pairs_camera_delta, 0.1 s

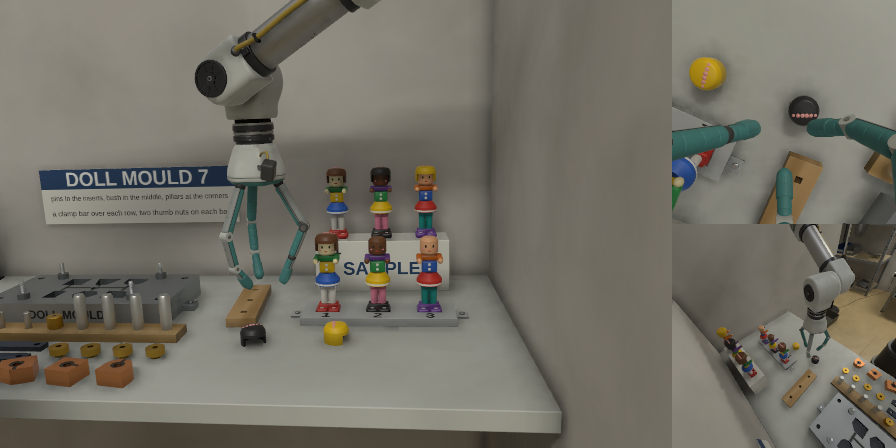R -111 80 856, 4 98 20, -98 1 18, 47, tips 0 -30 199, 26 15 199, -26 15 200. Base. Camera 344, -3 -98 -20

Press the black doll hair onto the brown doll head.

position x=-17 y=+49 z=-8 rotation rx=+0.1 ry=+0.1 rz=+0.1 grip=+1 thumb thumb_x=+0 thumb_y=+0 thumb_z=+0 index index_x=+0 index_y=+0 index_z=+0 middle middle_x=+0 middle_y=+0 middle_z=+0 | base forward=+0 left=+0 turn_left=+0.0
